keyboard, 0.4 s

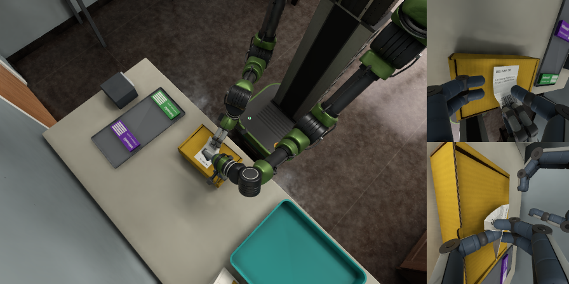R 28 1040 342, -44 54 -72, -28 -84 -46, 0, tips 0 -3 126, 12 3 130, -12 6 131. L 11 1017 262, -32 91 26, -66 -41 63, 39, tips 0 29 129, 12 -28 131, -12 -28 131. Base. Camera 1943, 2 94 33, 100 -2 0

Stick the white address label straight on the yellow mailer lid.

L> a25 f34 w20
